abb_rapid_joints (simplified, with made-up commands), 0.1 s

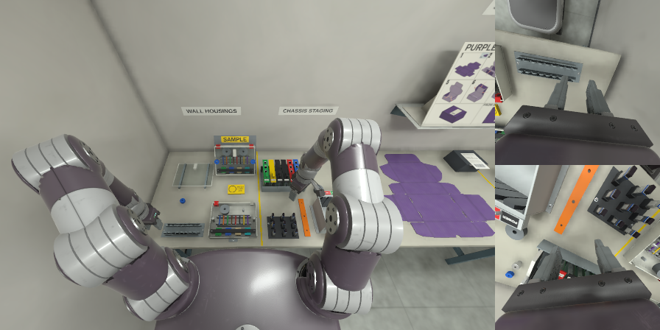R joints 6 27 35 95 1 23 -48, 425 -229 125, -1 0 -100, -66 75 1, 64. L joints 42 17 42 108 1 12 -43, 277 382 119, 0 -1 -100, 0 100 -1, 37. Torso joints 796. Base. Head 0 52. Camera 18 1 846, 62 0 -78, 0 -100 0
T_ROB_R: MoveAbsJ [6.5,27.2,34.7,95.1,0.5,23.3,-48.3], v10, fine, tool0;
T_ROB_R: g_MoveTo 63.7;
T_ROB_L: MoveAbsJ [42.0,17.5,42.4,108.4,1.1,12.0,-42.9], v10, fine, tool0;
T_ROB_L: g_MoveTo 36.7;
Set_torso [796.4];
Set_base [0.0,0.0,0.0];
Set_head [-0.1,51.5];

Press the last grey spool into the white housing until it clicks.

T_ROB_R: MoveAbsJ [13.0,31.6,31.2,88.7,-0.6,28.8,-45.2], v400, fine, tool0;
T_ROB_L: MoveAbsJ [41.9,17.5,42.4,108.4,0.9,12.0,-42.6], v10, fine, tool0;
Set_base [0.2,-0.2,0.0];
